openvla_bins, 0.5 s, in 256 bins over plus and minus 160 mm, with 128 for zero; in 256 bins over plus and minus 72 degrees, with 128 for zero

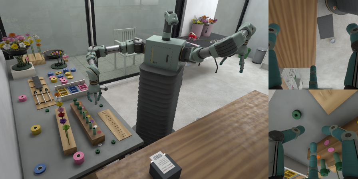R -297 85 1349, -5 86 51, -63 37 -69, 43, tips 0 -30 147, 25 15 146, -26 15 147. L 680 -161 1211, -4 86 51, -90 -26 36, 142, tips 0 82 147, 71 -41 147, -71 -41 147. Base. Camera 858, 4 -86 -51

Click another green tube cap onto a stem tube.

145 137 159 128 126 126 78 128 128 128 129 127 128 128 128 128 128 128 128 128 128 128 255 128 128 128 128 128 128 128 128 128 128 128 128
